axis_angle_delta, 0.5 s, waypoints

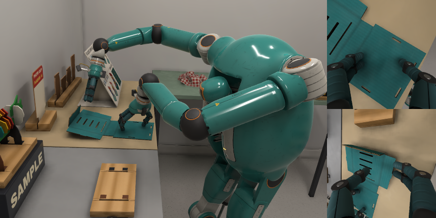R 511 -413 91, 31 30 -90, -12 -93 -35, 52, tips 0 -35 145, 12 34 147, -12 34 146. L 361 -242 22, 8 -44 -90, -100 -7 -6, 79, tips 0 48 145, 12 -47 147, -12 -48 147. Base. Camera 714 786 528, -40 -84 -37, -91 40 7

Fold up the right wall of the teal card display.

right position: 0.0 -1.0 -4.7; rotation: 0.39 0.09 -0.92 12.2; gripper: 5.3; thumb: 0.0 0.0 0.0; index: 0.0 0.0 0.0; middle: 0.0 0.0 0.0
left position: 0.1 0.0 -1.8; rotation: 0.90 -0.39 0.21 0.9; gripper: 8.6; thumb: 0.0 0.6 0.0; index: 0.0 0.0 0.0; middle: 0.0 -0.3 0.0
base: 0.0 0.0 0.0
